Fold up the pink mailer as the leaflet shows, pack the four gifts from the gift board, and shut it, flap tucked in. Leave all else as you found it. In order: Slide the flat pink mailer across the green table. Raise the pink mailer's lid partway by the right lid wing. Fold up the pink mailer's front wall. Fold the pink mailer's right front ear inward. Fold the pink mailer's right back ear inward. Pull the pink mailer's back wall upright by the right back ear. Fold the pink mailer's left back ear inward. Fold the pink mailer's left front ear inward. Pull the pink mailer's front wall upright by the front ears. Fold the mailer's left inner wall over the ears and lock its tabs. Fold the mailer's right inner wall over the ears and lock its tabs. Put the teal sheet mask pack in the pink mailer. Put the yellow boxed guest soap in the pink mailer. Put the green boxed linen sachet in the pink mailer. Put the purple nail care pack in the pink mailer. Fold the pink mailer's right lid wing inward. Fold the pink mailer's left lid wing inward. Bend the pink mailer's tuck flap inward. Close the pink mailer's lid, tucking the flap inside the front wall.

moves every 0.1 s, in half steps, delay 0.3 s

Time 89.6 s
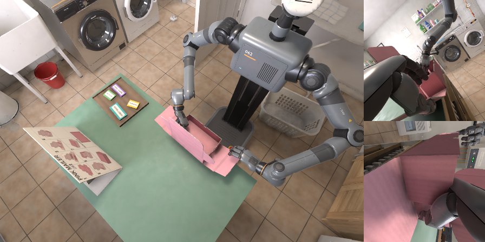C565 R490775363451568446574500433000t514538622i524552625m506552624r487552620e514721487 L568752324464587534568550445047t517486624i526422625m506422624r485422621e677695322

L446466550492500490500
L473478521
L507490482
L536500449
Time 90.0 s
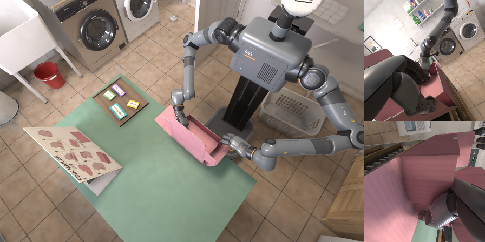C565 R490775363451568446574500433000t514538622i524552625m506552624r487552620e515721487 L556742336473593526571538441046t516485624i526422625m506422624r485422621e671690316

L548504430498500502500e528482511
L546514424498502504500e522488509
L537526421496504506500
L531538419496504510500t500501500
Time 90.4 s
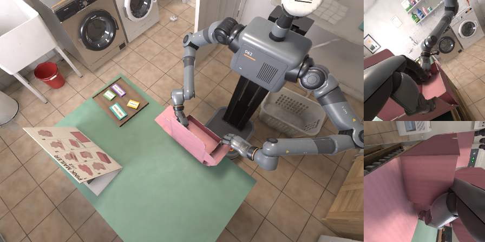C565 R490775363451568446574500433000t514538622i524551625m506552624r487552620e514721487 L562741327472593525571538441045t517484624i526422625m506422624r485422621e674687318

L525544421494506512500
L524546425494506512500
L522544427494504510500
L516538437494504508500
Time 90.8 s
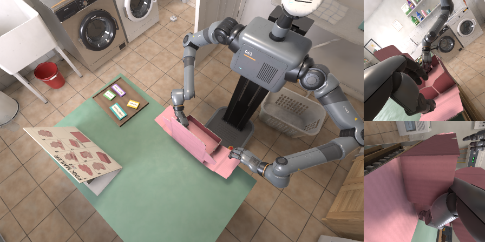C565 R490775363451569446574500433000t514538622i524551625m506552624r487552620e515721487 L571750308465591523565542437045t517484624i526422625m506422624r485422621e675691319

L510528452496504506500
L505516470496502504500
L502508488498500500500
hold
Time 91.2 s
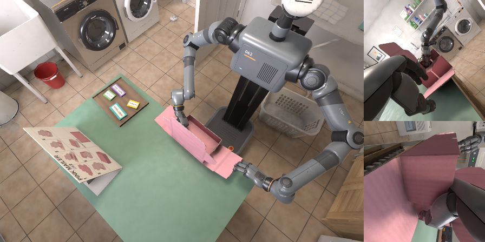C565 R490775363451569446574500433000t514538622i524551625m506552624r487552620e515721487 L574756297460589522561544434046t517484624i526422625m506422624r485422621e671698319

hold
hold
hold
hold
L498500498
